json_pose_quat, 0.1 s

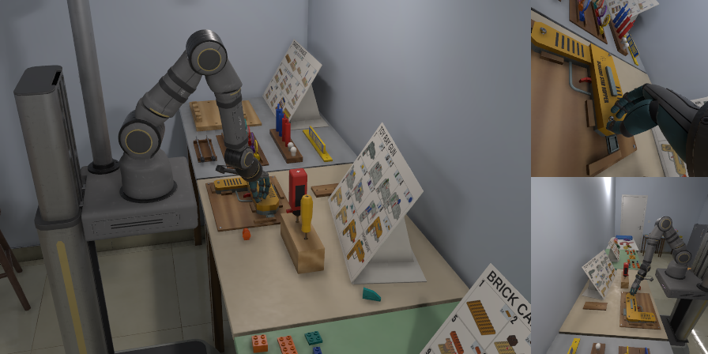R 380 110 60, 4 1 -100, 71 71 4, 14, tips 13 26 105, 20 53 106, 6 52 105. Base. Camera 91 -1343 901, 18 87 -46, 98 -21 -1
{"arm": {"position": [0.380, 0.110, 0.060], "rotation": [0.016, 0.383, 0.924, 0.014], "gripper": 0.014, "thumb": [0.013, 0.026, 0.105], "index": [0.020, 0.053, 0.106], "middle": [0.006, 0.052, 0.105]}, "base": [0.000, 0.000, 0.000]}

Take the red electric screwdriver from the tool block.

{"arm": {"position": [0.382, 0.107, 0.083], "rotation": [0.016, 0.383, 0.923, 0.014], "thumb": [0.013, 0.027, 0.105]}}
